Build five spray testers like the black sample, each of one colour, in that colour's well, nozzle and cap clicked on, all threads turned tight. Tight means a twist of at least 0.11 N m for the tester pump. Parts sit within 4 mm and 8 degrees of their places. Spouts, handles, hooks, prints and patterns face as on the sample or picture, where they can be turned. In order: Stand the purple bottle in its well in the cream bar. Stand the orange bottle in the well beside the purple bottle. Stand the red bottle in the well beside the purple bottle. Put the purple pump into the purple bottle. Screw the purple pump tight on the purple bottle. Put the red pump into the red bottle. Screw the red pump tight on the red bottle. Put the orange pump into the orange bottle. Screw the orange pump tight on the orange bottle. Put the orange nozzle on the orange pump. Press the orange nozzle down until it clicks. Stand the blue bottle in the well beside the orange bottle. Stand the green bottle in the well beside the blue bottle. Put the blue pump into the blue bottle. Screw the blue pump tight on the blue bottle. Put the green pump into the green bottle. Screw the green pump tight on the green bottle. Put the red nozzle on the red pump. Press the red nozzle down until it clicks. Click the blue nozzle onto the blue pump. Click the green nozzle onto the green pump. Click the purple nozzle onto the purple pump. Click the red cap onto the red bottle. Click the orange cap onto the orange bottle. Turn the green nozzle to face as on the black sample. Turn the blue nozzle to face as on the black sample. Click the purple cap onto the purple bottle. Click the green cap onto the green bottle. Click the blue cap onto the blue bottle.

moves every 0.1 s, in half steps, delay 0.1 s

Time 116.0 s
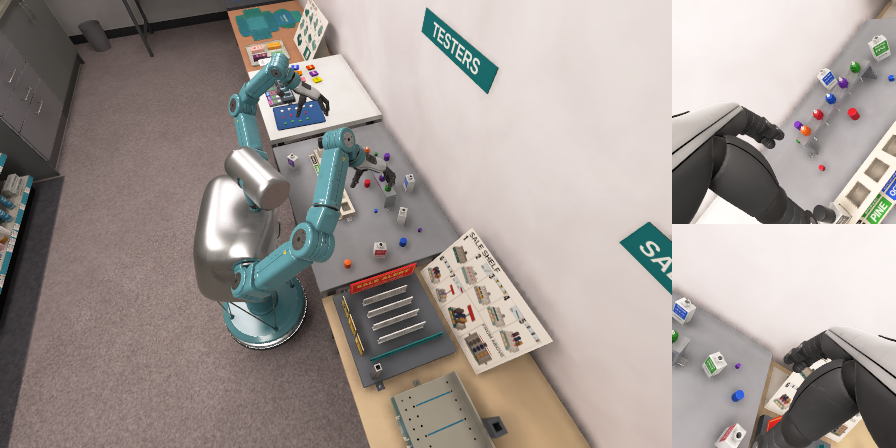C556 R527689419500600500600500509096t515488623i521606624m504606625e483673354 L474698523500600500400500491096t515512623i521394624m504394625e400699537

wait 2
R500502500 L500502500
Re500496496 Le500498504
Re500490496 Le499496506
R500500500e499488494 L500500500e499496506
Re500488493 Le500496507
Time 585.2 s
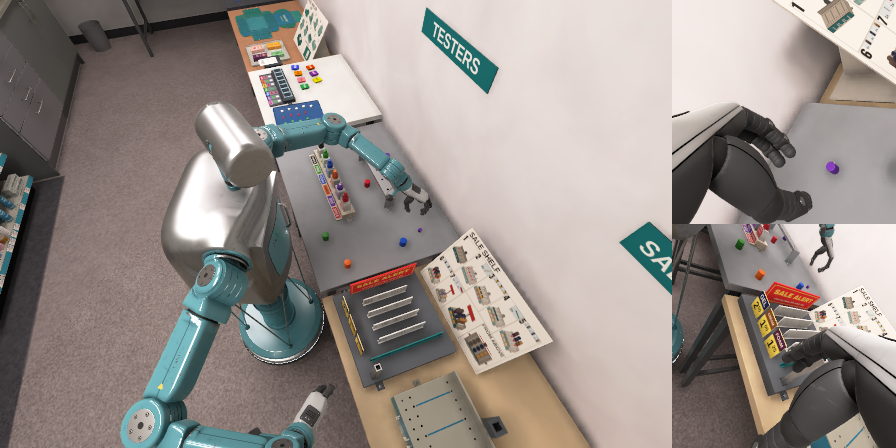C556 R483731264500600500554500584096t515488623i524605624m504606625e405688257 L579752435506600498401506513038t515480624i524427625m507427625e496692486

L525556478503466499500
L511544490502476501500
L503524499
L501510503501496498500
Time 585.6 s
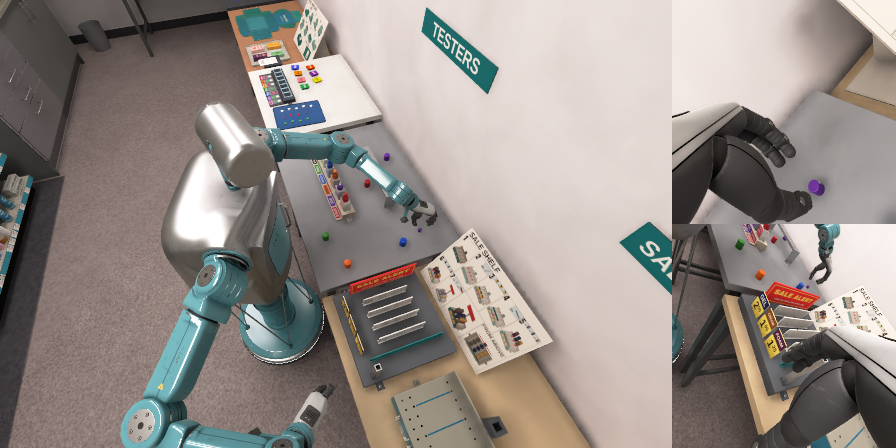C556 R483731264500600500554500584096t515488623i524605624m504606625e405688257 L585763430505600500401505487038t515480624i524427625m507427625e501699471

hold
L500500500
L500502500t500496500i500502500m500502500
L498510499t500491500i500508500m500508500
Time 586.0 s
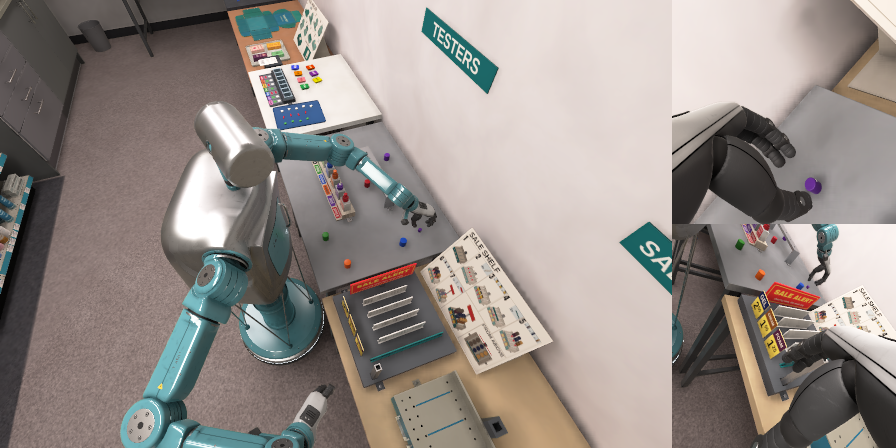C556 R483731264500600500554500584096t515488623i524605624m504606625e405688257 L585764430506600501401506485038t515480624i524427625m507427625e501700470

L498522499t500487500i500511500m500512500
L500530500t500492500m500508500
L500532500t501495499i499502500m500502500
L500528500t501500500i500501500m500502500
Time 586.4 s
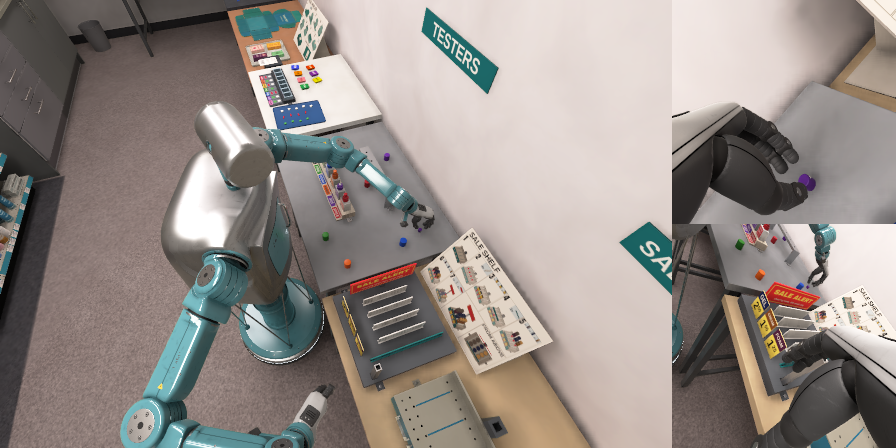C556 R483731264500600500554500584096t515488623i524605624m504606625e405688257 L585768430506600501401506485018t515469625i524436625m507437625e501702469

L500524500t500499500i500501500m500501500
L500516500t500493498i500504499m500504498
L500510500t499500500i500501500m500501500
Lt500495499i500502500m500503500
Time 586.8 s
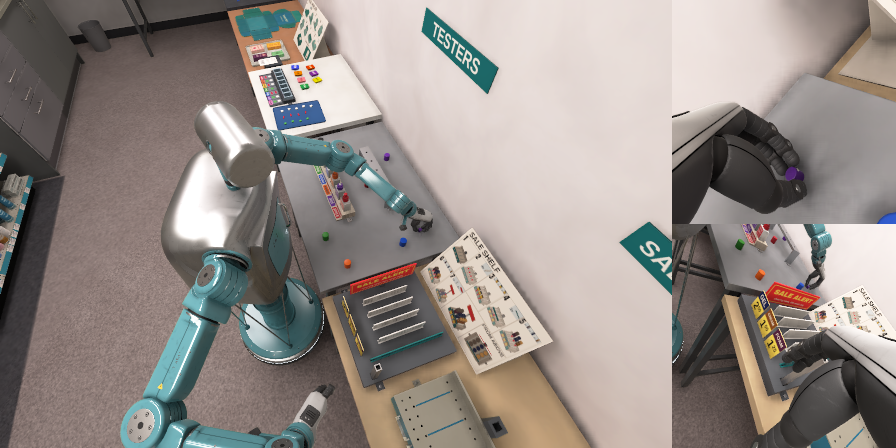C556 R483731264500600500554500584096t515488623i524605624m504606625e405688257 L585773430506600501401506485014t515467624i524438625m507438625e500704467

Lt501492498i499504499m499504499
Lt501494498i499503499
Lt500496499m500503499
Lt500496499i500503499
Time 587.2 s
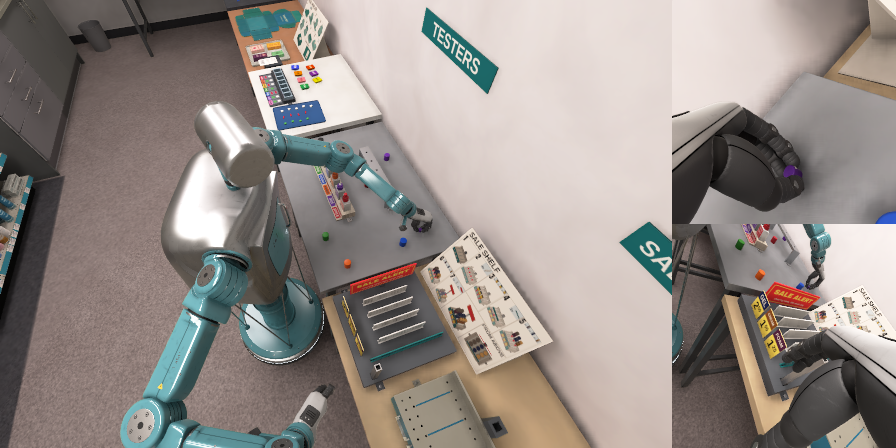C556 R483731264500600500554500584096t515488623i524605624m504606625e405688257 L585774430506600501401506485008t516463623i523440625m506441624e500705466

Lt500494498m500504499
hold
Lt500495499m500503499
L500500500502500501500t500496499
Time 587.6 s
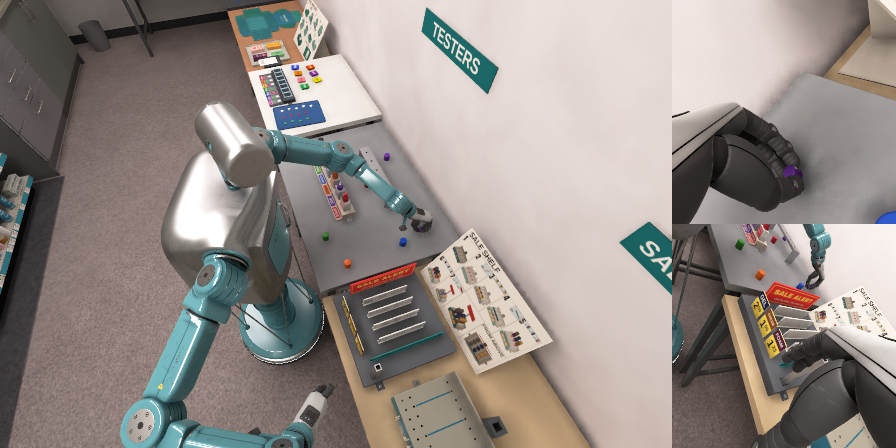C556 R483731264500600500554500584096t515488623i524605624m504606625e405688257 L585774430506600501401506485008t516463623i524441625m506441625e500705466

Lt500497499i499502500m500502499
Li500501500
hold
hold
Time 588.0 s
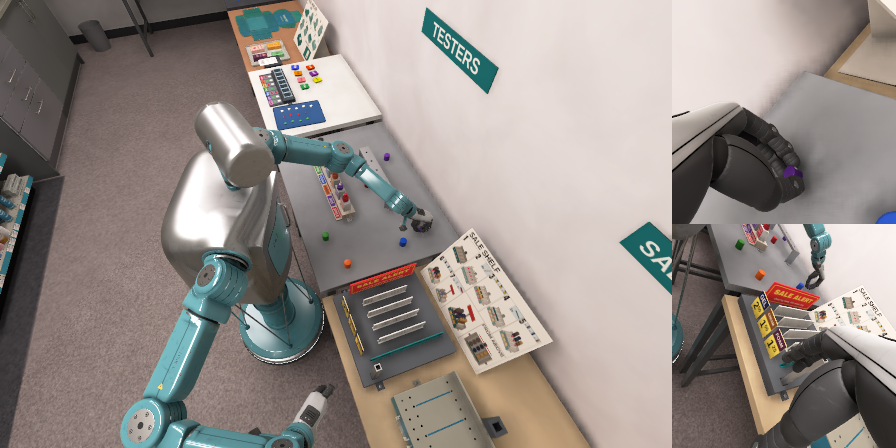C556 R483731264500600500554500584096t515488623i524605624m504606625e405688257 L585774430506600502401506485008t515464623i524441625m506441625e501704466

L500480500500508500500m500502500e503482518
L496456502500518500500t499497500e500470538
L486430510500528500500e494460562
L473418516500536500500e483454579
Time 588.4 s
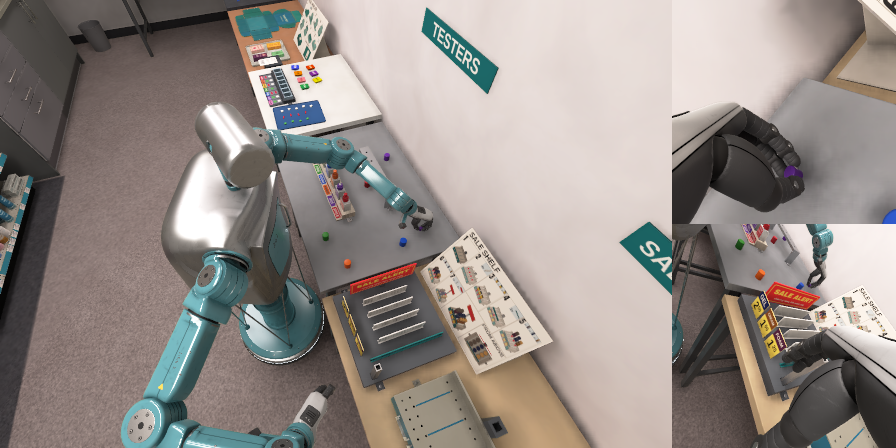C556 R483731264500600500554500584096t515488623i524605624m504606625e405688257 L584769430506600501401506491009t515464623i524440625m506441625e501701470

L452416527500542500500t500495499i499502500m500503499
L435420535499546502500t500494498
L420432544499548502500
L411446548499548502500t500493498i500504499m500505498
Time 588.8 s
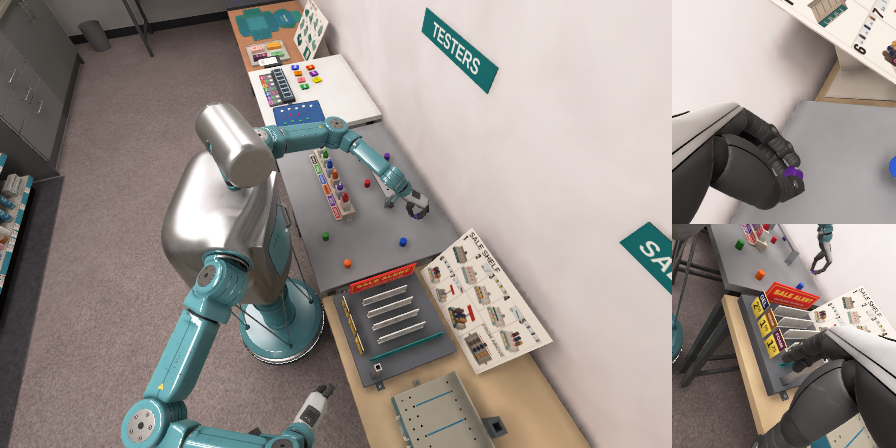C556 R483731264500600500554500584096t515488623i524605624m504606625e405688257 L575752435506600500402506520008t515464624i524441625m506441625e495692489

L406458552499548502500t500494498
L403466553499548502500
L402474554499548502500
L399478555499548502500
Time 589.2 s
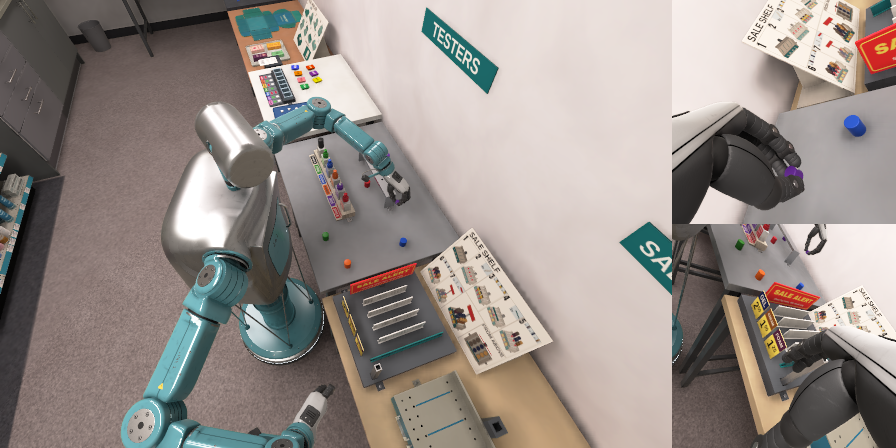C556 R483731264500600500554500584096t515488623i524605624m504606625e405688257 L558743444506600498413506549007t515463624i524441625m507441625e479684507

L399484555500548500500
L399488555500548500500
L398492557499548502500
L398494557499548502500
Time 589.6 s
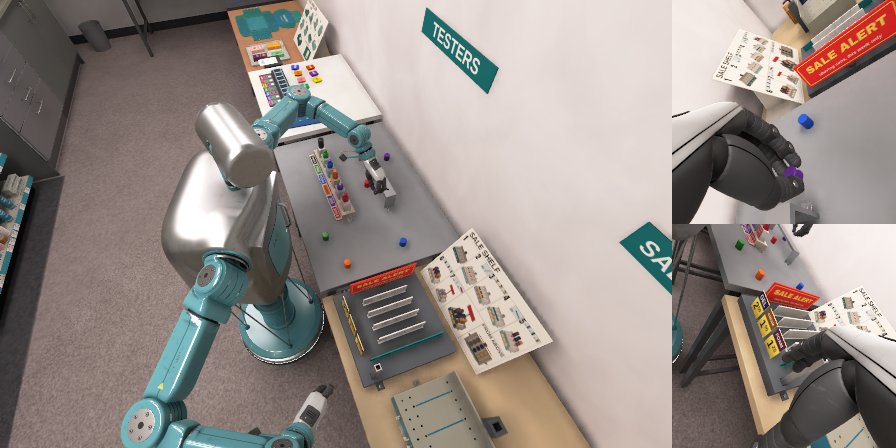C556 R483731264500600500554500584096t515488623i524605624m504606625e405688257 L534739457505600496438507579007t515464624i524442625m507441625e460680518

L398496557499548502500
L402500554501546503500
L412508551501542503500
L424518542499538502500
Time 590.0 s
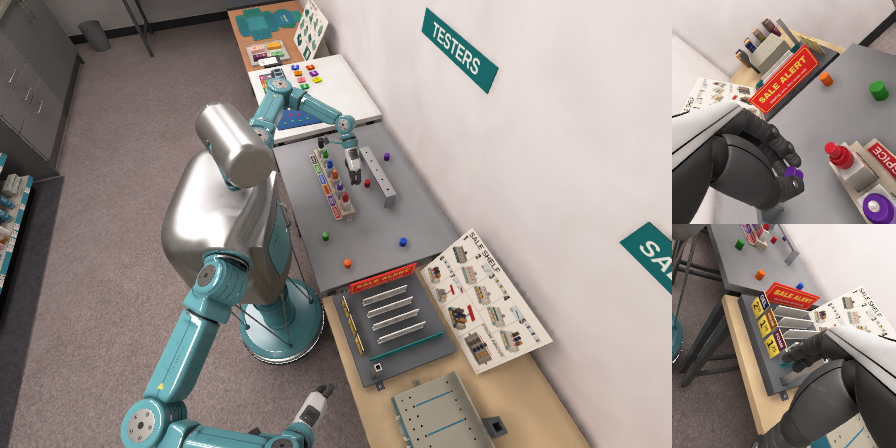C556 R483731264500600500554500584096t515488623i524605624m504606625e405688257 L513738469504600494468507595007t515464624i524442625m507441625e443675522

L452528527499530502500
L478532512501520503500
L492522505502510501500
hold
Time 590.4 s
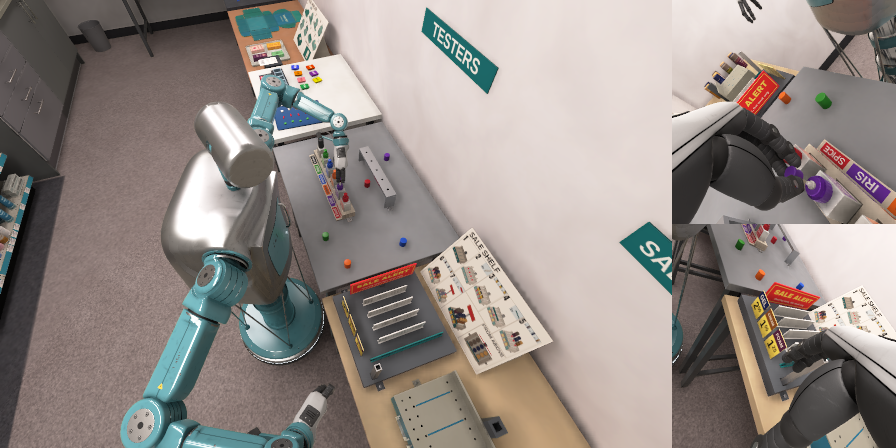C556 R483731264500600500554500584096t515488623i524605624m504606625e405688257 L502743474502600493490507599007t515464624i524442625m507441625e438673522

hold
hold
L503504499500502500500t501491498m500505498
L503508499t501486496i498506498m499507497
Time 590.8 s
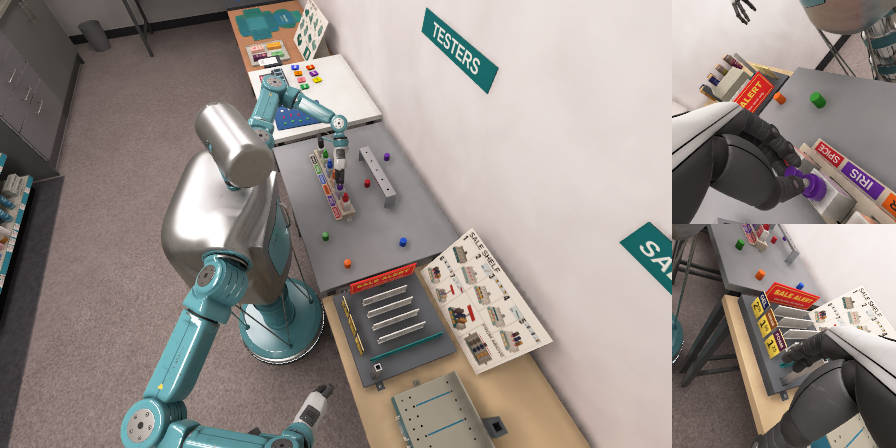C556 R483731264500600500554500584096t515488623i524605624m504606625e405688257 L501744475502600494491506599007t515464624i524442625m507441625e439673522

L502510501t501486495m499508497
L502508501t501485495i498507498
Lt501491497i499505499m500506498
L500502500i499506498
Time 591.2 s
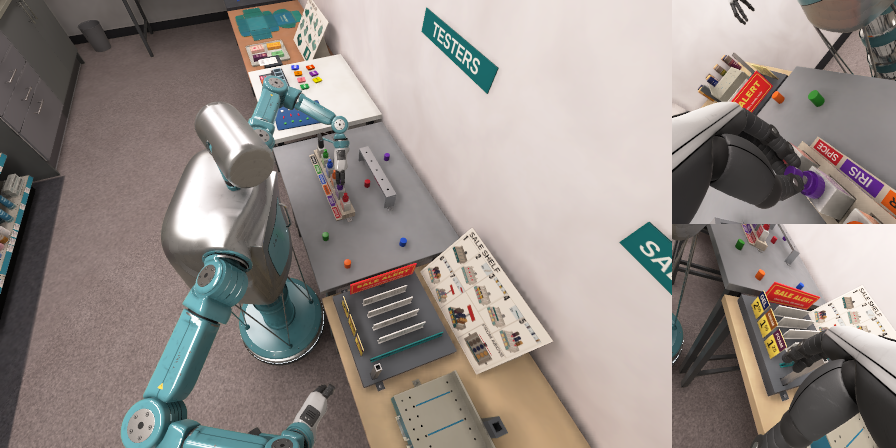C556 R483731264500600500554500584096t515488623i524605624m504606625e405688257 L502745475502600494492506599006t515462624i524441625m506442625e440674522

L500502500
Lt500491497
L500502500
hold
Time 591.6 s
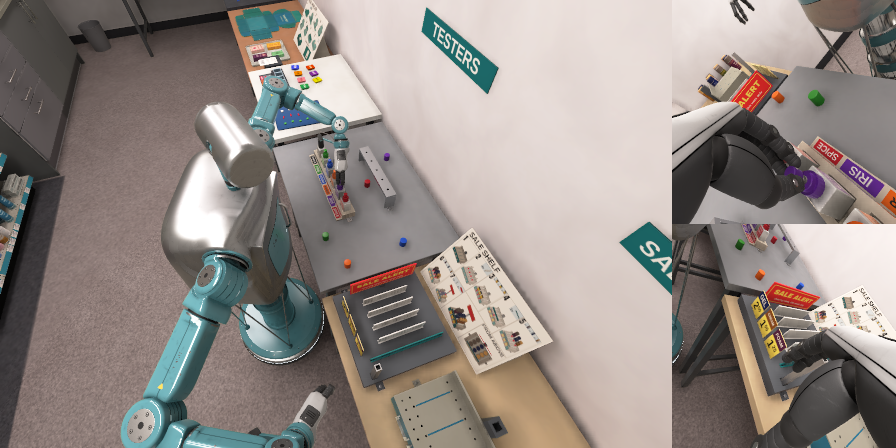C556 R483731264500600500554500584096t515488623i524605624m504606625e405688257 L502746475502600494492506599006t516463624i524442625m506442626e440674522

hold
L500502500t500488496m500507497
L500504500t500487495i499506498m500508496
L500506500t501485495i499507498
L500508500
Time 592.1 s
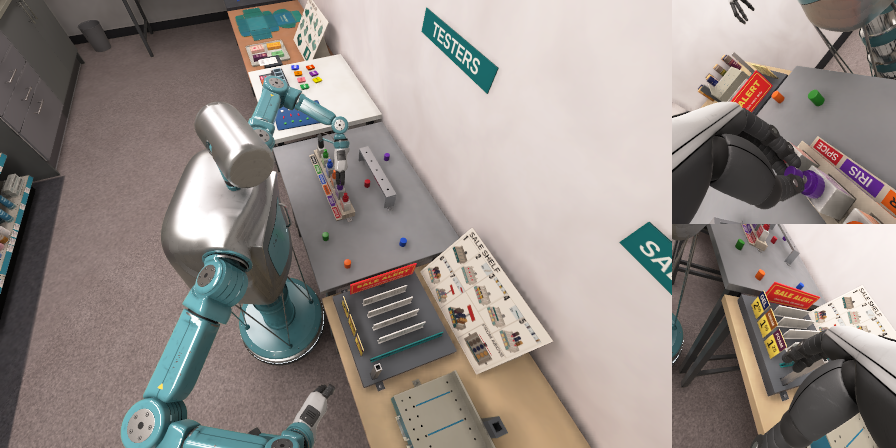C556 R483731264500600500554500584096t515488623i524605624m504606625e405688257 L502746475502600494492506599006t515463624i524442625m506442625e440674522

L500510500
L500512500
hold
hold
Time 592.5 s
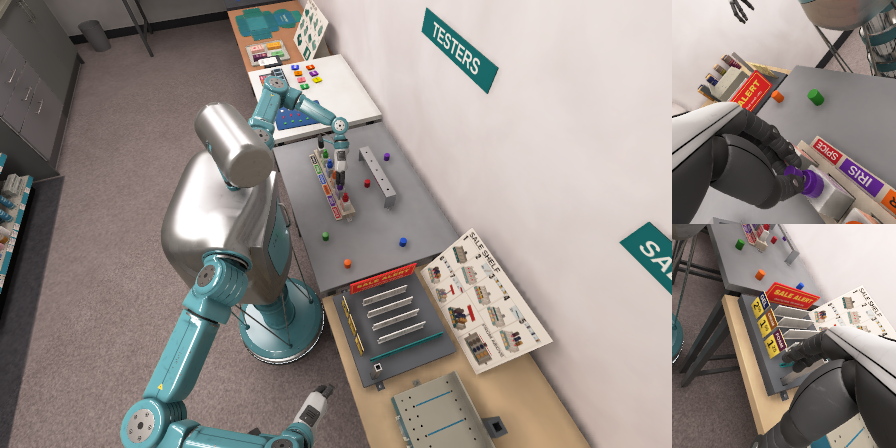C556 R483731264500600500554500584096t515488623i524605624m504606625e405688257 L502746475502600494492506599006t515463624i524442625m507443625e440674522

L499512502497502501500t501482493i498508497m499509496
L499514502494502501500t502478491i498510496m499510495
L499518502494500501500
L499518502
